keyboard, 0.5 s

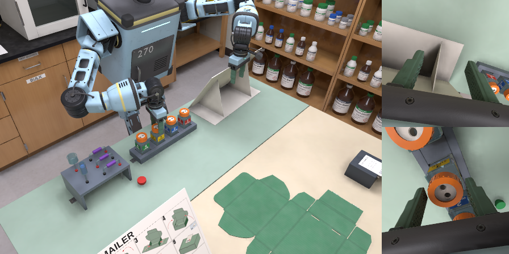R -136 930 1076, 0 100 0, -53 0 85, 58. L 227 783 1262, 0 100 0, -62 0 -78, 62. Base. Camera 1044, 1 65 76, 100 -2 0

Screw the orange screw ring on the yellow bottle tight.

R> r1 q41
